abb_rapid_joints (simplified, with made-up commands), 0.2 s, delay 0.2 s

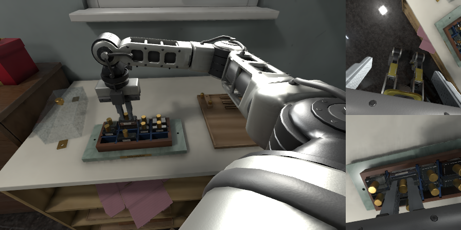R joints 82 47 -78 99 -95 97 91, 463 -218 97, 1 0 -100, -64 -77 0, 15. L joints 148 26 -111 91 140 -98 59, 360 99 379, 0 0 -100, 0 -100 0, 110. Torso joints 297. Base. Head -46 42. Camera 98 -60 427, 52 -53 -67, -72 -70 0
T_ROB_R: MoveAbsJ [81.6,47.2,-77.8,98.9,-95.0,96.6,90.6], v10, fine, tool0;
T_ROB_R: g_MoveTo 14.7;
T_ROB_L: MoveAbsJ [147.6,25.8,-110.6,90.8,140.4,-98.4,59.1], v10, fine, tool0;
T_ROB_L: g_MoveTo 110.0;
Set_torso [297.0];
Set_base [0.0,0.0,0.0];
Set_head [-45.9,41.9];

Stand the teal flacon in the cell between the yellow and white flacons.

T_ROB_R: MoveAbsJ [80.4,47.3,-79.8,98.9,-96.3,93.8,90.5], v40, fine, tool0;
T_ROB_R: g_MoveTo 0.0;
T_ROB_L: MoveAbsJ [147.6,25.9,-110.6,91.1,140.4,-98.2,59.2], v10, fine, tool0;
Set_torso [298.3];
